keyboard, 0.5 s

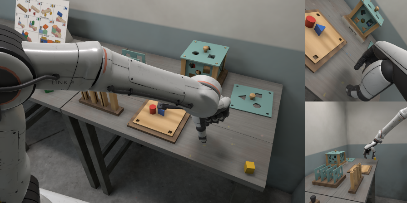R 162 632 556, 15 99 -4, 31 0 95, 34, tips 21 27 177, 22 103 178, 9 61 106, -14 57 94, -30 55 85. Base. Camera 711, -2 67 75, 100 3 0

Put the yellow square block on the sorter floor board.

> d104 f9 s84 i2 q5 j8 x3 thumb 0 4 0 index 0 -2 0 middle -1 0 0 ring 0 0 1 little 0 1 0
